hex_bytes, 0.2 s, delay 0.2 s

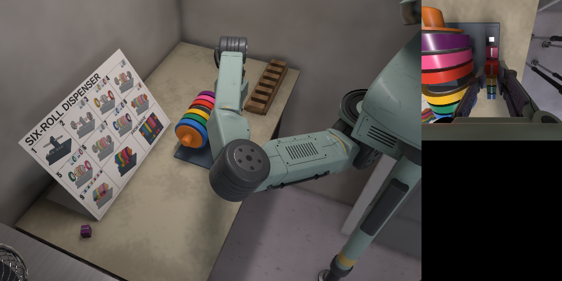R 51 747 756, 0 100 0, 91 0 -41, 23. Base. Camera 864, -1 74 67, 100 1 0

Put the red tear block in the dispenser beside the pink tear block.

809807891800800800FFF800800800
